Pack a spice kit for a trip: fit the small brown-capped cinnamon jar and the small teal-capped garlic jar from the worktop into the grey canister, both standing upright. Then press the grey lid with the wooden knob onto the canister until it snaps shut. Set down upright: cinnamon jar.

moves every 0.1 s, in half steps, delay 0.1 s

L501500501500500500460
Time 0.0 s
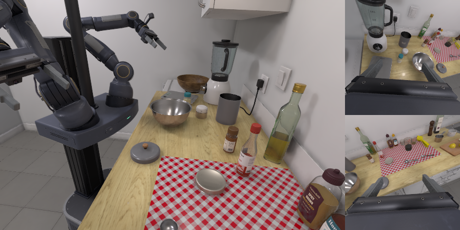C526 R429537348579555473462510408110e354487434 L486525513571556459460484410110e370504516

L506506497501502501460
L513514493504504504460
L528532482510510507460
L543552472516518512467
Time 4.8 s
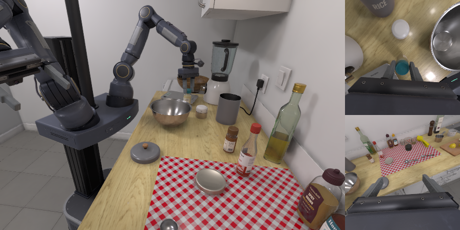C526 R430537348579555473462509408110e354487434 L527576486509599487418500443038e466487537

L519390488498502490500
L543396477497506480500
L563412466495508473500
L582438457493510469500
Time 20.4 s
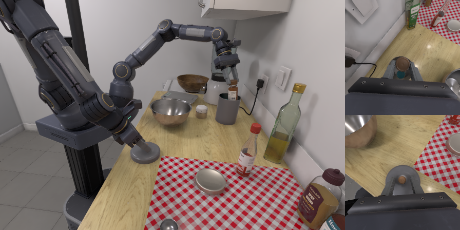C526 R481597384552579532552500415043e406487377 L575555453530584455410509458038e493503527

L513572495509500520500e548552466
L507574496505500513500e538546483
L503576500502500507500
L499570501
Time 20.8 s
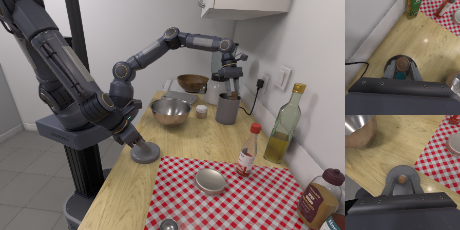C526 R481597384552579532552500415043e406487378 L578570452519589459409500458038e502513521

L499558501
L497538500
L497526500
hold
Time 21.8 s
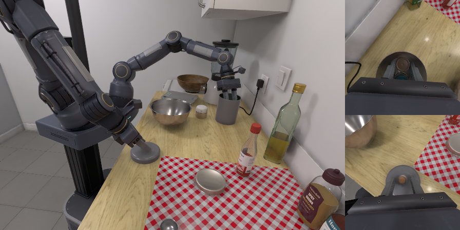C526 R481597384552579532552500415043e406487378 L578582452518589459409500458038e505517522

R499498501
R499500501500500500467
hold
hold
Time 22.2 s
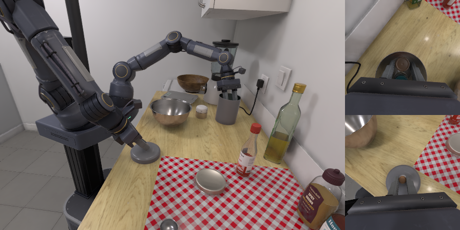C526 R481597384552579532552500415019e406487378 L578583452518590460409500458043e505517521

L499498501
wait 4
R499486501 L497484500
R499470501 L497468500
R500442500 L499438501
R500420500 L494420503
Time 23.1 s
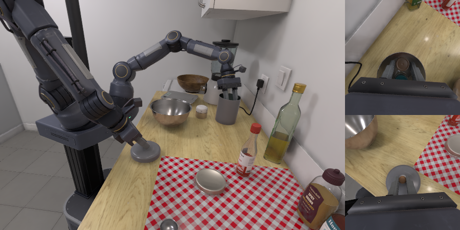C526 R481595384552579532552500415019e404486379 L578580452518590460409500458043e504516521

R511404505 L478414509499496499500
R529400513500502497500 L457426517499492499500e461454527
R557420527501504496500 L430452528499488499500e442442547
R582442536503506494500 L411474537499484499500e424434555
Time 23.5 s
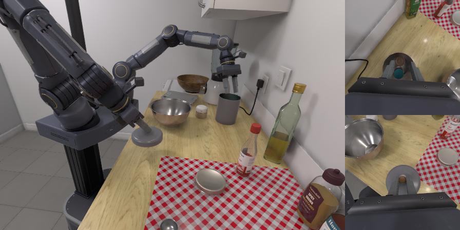C526 R484577385553579532552500414019e395482386 L574564454520589460410500456043e498508523

R597456542503506494500 L399486545499480499500e404428555
R597460542503506494500 L398488555497478497500e395432550
R596462547503506494500 L400488565496478499500
R595466551503508494500 L406488574497478500500
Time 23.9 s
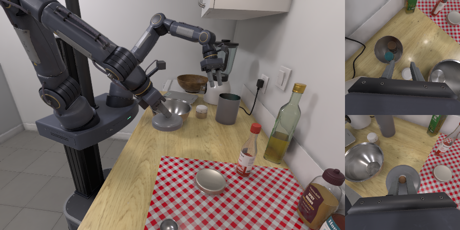C526 R500568391556577531549500413019e403482387 L558561461526589461416501446043e480494534

R591472558503508494500 L413488578497480500500
R588476564503508494500 L419488580499480499500
R583480573503508494500 L425490580499480499500
R579484577501508493500 L433490574497482500500
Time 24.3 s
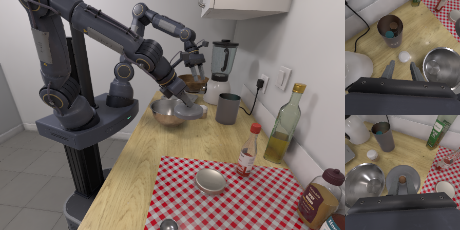C526 R519562402559575530545500410019e416483392 L539558476533587464425500434043e454483538

R572490584501506493500 L452492554497488500500
R569496590503506494500 L467494535500492500500
R566498593503508494500 L485498516
R564498593503508494500
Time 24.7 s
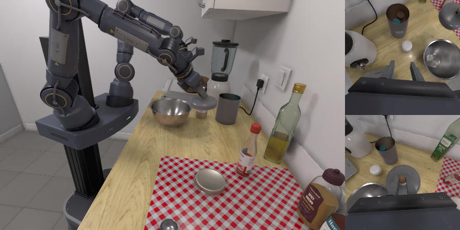C526 R537559421564572527540500408019e428485401 L527557490538586467434500425043e436479534

R562498594503506494500
R562498589503506494500 L497498500
R558498585503506494500
R550498575501506496500
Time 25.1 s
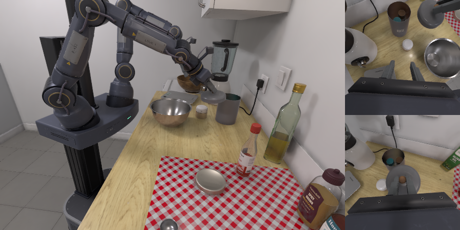C526 R551559440568569526535500406019e439489416 L527557491538587467434500425043e435479534

R534498554501504496500
R521498533
R507496513
hold
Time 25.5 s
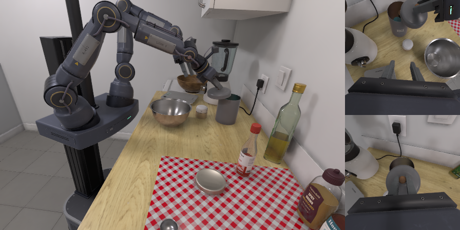C526 R559559452570567524532500405019e445494427 L527557491537587467434500425043e435479534

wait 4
R497498497
hold
hold
hold
R509500503
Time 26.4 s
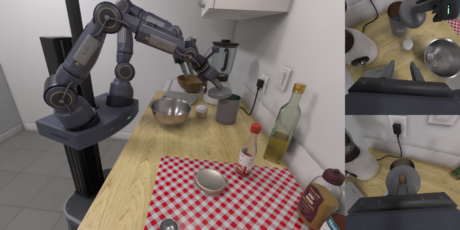C526 R560559453570567524532500405019e445494428 L527557491537587467434500425043e435479534

R526504508
R549510516
R563514521
R554510521
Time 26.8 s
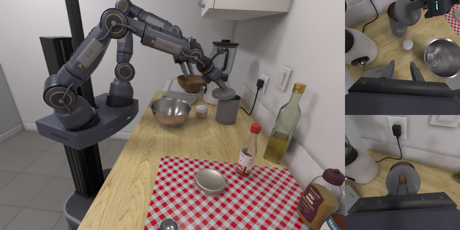C526 R567561455570568524532500405019e449499430 L527557491538587467434500425043e435479534

R537504513
R517498505
hold
hold
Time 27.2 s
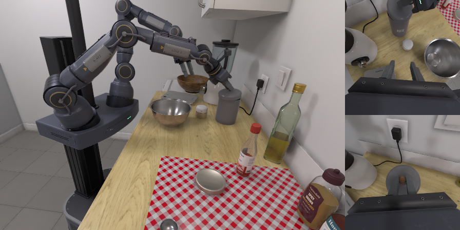C526 R574562457570567524532500405019e457507433 L527557491538587467434500425043e435479534

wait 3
R497498500
hold
hold
R497496500
hold
R497498500
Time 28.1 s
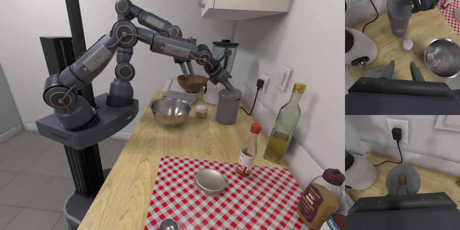C526 R574562458570567524532500405019e457507433 L527557491537587467434500425043e435479534

R500504500500502503500
R507510501497502509500
R510512504493500519500
R507512501491500524500
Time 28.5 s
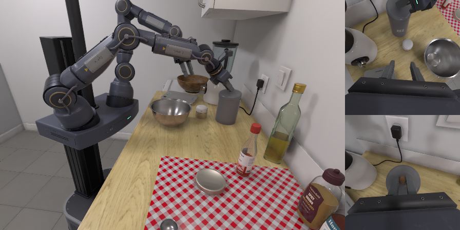C526 R575564458567570523532500405019e458509434 L527557491537587467434500425043e435479534

R503512500492500520500
R499514499
R496510499500500503500
hold
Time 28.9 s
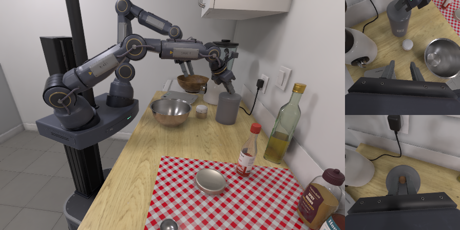C526 R576567459559579520532500405019e464518436 L527557491537587467434500425043e435479534

hold
hold
R497506497
R497512497
R497516497
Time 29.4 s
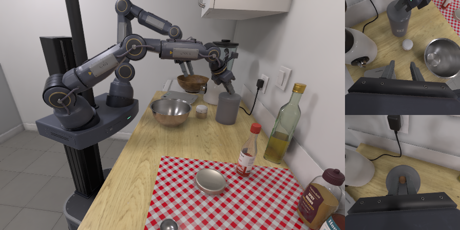C526 R576567459558579520532500405019e464518436 L527557491537587467434500425043e435479534

R497520497
hold
hold
R496514499499500504525
R496508499
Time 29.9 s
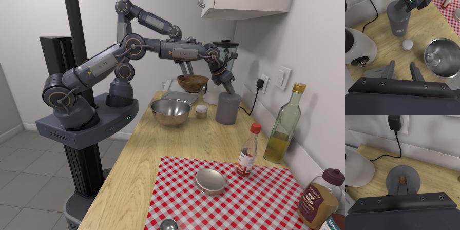C526 R576567459560578520532500405019e464518436 L527557491538587467434500425043e435479534

R496502499
R496496499
hold
hold
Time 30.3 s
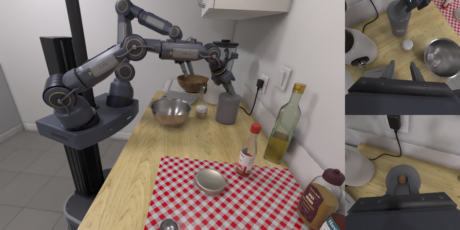C526 R576567459558579520532500405035e464519436 L527557491537587467434500425043e435480534

hold
hold
hold
R497498500
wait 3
R497484497500500497526
R496470499
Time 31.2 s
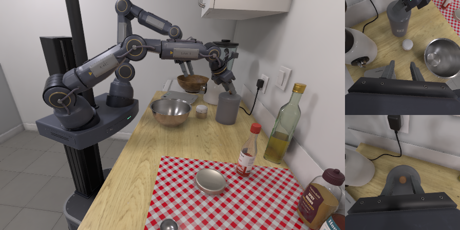C526 R576567459558579520532500405044e464519436 L527557491537587467434500425043e435479534

R491456497
R487454493501500499500
R471462484
R453474475500502500500
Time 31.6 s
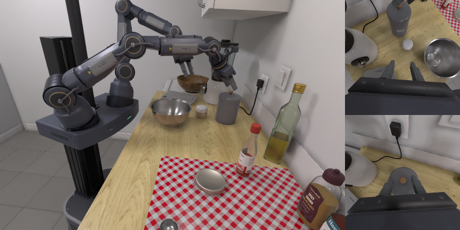C526 R576561458559578520532500405050e463516435 L527557491537587467434500425043e435479534

R427478461499502501500
R409480450497502503500
R402480444499502504500
R401480445499502504500
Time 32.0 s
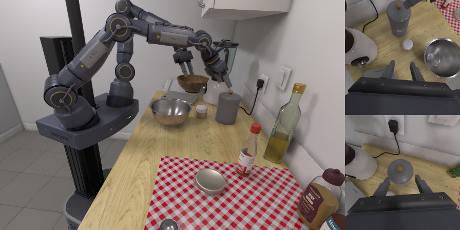C526 R565555452559578519531500405070e450500432 L527557491537587467434500425043e435479534

R404480448499502504500
R414484454499502504500
R438490464499502504500
R461492477
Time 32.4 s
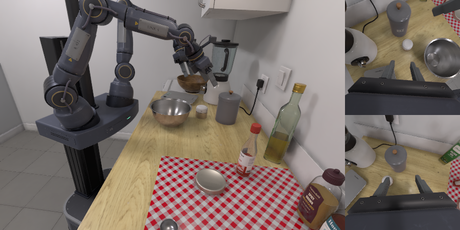C526 R544551441558580517529500404070e434487426 L527557491537587467434500425043e435479534

R480496489
hold
hold
hold
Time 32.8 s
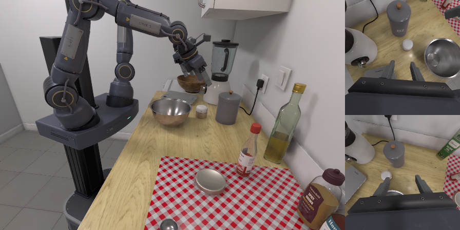C526 R539550438557581517529500404070e429484424 L527557491537587467434500425043e435479534

hold
hold
hold
hold
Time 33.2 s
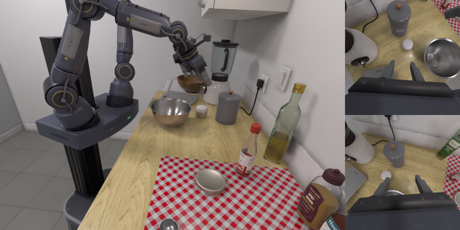C526 R539550438557581517529500404070e429484424 L527557491537587467434500425043e435479534

hold
hold
hold
hold
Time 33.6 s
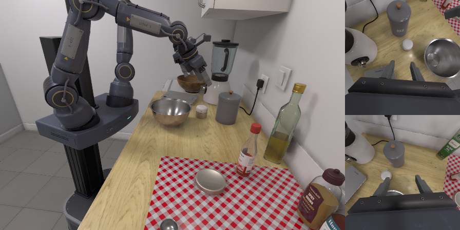C526 R539550438557581517529500404070e429484424 L527557491537587467434500425043e435479534

done
